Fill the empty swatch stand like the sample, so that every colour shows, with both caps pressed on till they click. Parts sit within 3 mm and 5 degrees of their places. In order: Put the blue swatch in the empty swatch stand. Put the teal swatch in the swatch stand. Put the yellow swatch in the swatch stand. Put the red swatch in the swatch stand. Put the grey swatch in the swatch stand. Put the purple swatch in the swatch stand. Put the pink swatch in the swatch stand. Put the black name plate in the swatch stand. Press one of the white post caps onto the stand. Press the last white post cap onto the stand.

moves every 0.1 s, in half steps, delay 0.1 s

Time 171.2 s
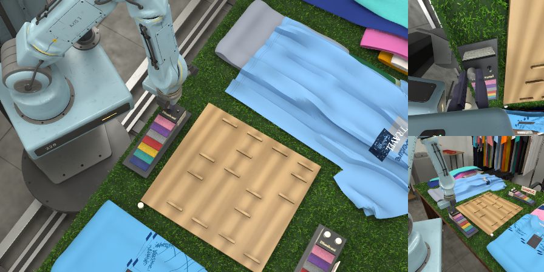C567 R484843415500600500586500449015e464713425

R500504500
R500500500
R500498500
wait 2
R500498500500500500510
R500498500500500500508
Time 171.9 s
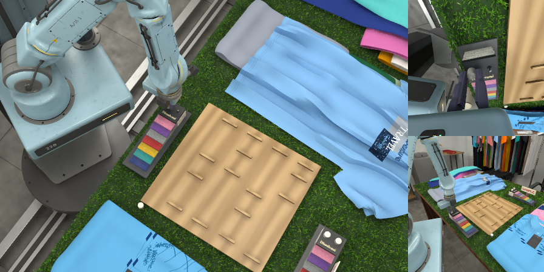C567 R484843415500600500586500449015e464713425

hold
hold
hold
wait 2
R500474500
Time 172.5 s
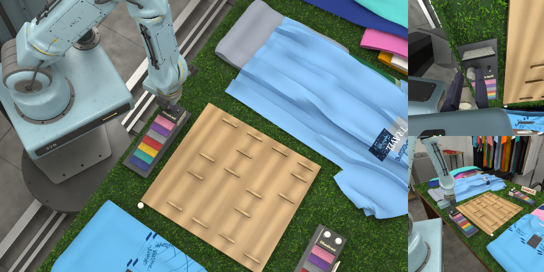C567 R484842415500600500586500449023e464713425

R500450492
R492448459
R484462420500500500504
R479482394
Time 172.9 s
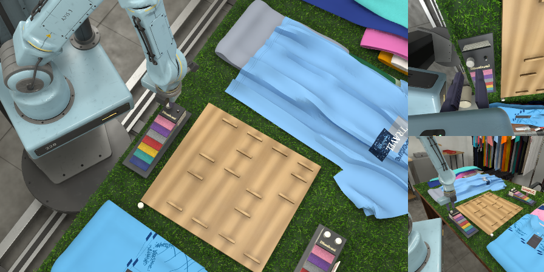C567 R483835411500600500586500449023e457708427

R476500387500500500504
R475508385
R475508383
R475506383
